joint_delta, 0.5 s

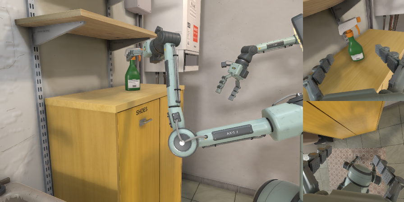R joints 146 27 -121 110 -45 51 -119, 483 28 1007, 22 38 -90, 9 -92 -37, 116. L joints 62 45 1 103 53 -87 1, 655 392 1181, 95 -15 -27, -18 -98 -8, 116. Torso joints 269. Camera -132 886 1163, 81 -56 -17, -57 -82 0

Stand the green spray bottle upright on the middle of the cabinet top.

done
